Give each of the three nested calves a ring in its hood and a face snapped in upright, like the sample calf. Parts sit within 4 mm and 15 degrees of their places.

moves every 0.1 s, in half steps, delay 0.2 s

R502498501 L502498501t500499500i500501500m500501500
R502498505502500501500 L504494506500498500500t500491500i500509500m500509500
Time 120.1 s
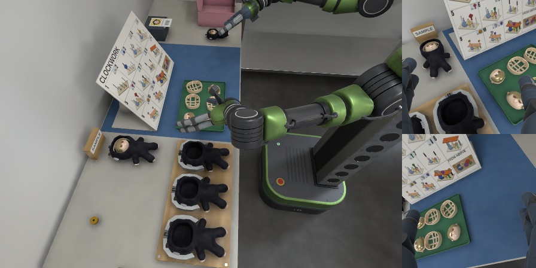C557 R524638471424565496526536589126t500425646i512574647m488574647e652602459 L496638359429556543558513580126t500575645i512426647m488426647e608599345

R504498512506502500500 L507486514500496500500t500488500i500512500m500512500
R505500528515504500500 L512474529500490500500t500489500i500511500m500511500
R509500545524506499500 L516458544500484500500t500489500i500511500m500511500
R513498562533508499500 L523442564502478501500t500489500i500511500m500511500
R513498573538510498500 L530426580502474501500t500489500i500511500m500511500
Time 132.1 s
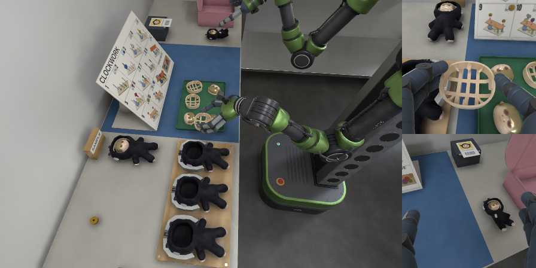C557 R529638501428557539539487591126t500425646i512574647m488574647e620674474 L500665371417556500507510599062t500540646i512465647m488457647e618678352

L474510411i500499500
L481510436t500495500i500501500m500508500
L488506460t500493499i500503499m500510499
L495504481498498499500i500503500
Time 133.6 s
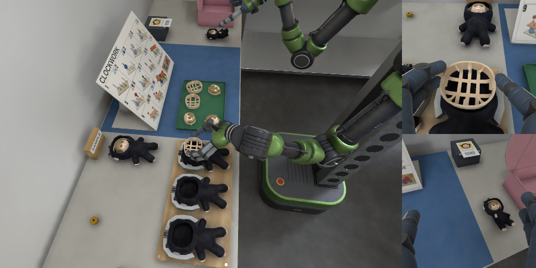C557 R529638501428557539539487591126t500425646i512574647m488574647e620674473 L492668348417556499506511599063t500541645i512463647m488458647e611677347

Lt500495500i500500501m500507499
Lt500497500i500498500
Lt500498500i500497500m500506499
L503506499500502500500t500498500m500505500
L503516499
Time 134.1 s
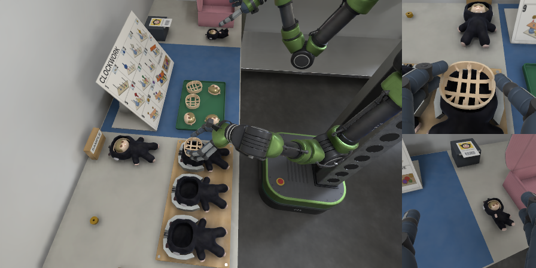C557 R529638501428557539539487591126t500425646i512574647m488574647e620674473 L492668348417556499506511599063t500541645i512465646m488457646e611677347

L503534499t500496500i500501500m500508500
L503544499t500494500i500502500m500509500
L503548499t500493500i500503500
L503542499
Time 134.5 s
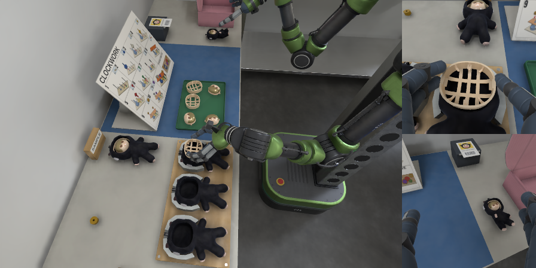C557 R529638501428557539539487591126t500425646i512574647m488574647e620674473 L492671348417556500507511599064t500541645i512463646m488458647e611677347

L503532499t500494499i500501500m500508499
L502522501m500508499
Lt500498500i500496501m500505500
L502504501t500505500i500490500m500499500
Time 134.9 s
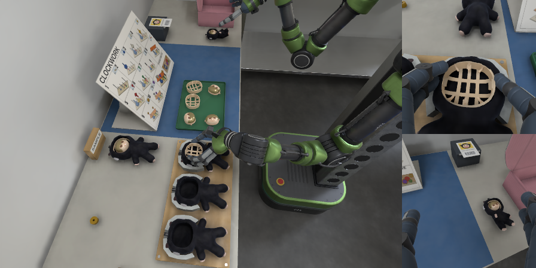C557 R529638501428557539539487591126t500425646i512574647m488574647e620674473 L492678348417556500507511599062t500540645i512465646m488457647e615677347

Lt500509500i500487500m500495500
Lt500509500i500489500m500495500
Lt500508500m500494500
hold
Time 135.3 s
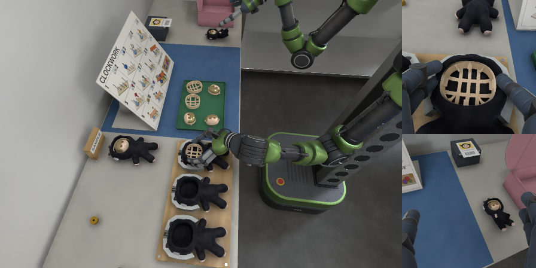C557 R529638501428557539539487591126t500425646i512574647m488574647e620674473 L492679348417556500507511599073t500546645i512456647m488454647e615678348

Lt500504500m500498500
Lt500502500m500501500
Lm500501500
L502496501t500495500i500503500m500503500
L502488501t500490500i500506500m500506500
L502478501t500489500i500507500m500507500
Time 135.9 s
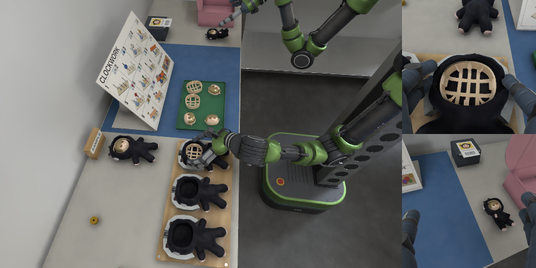C557 R529638501428557539539487591126t500425646i512574647m488574647e620674473 L492679348417556500507511599084t500552645i512452647m488451647e615678348

L502462501t500492500i500506500m500506500
L501450498t500495500i500505500m500505500
L501450498t500505500i500497500m500497500
L503458499t500509500i500493500m500493500
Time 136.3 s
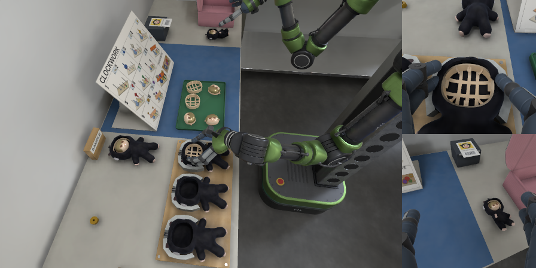C557 R529638501428557539539487591126t500425646i512574647m488574647e620674473 L492676348417556500507511599068t500542645i512458647m488457647e614677347

L502474501i500492500
L502486501
hold
hold
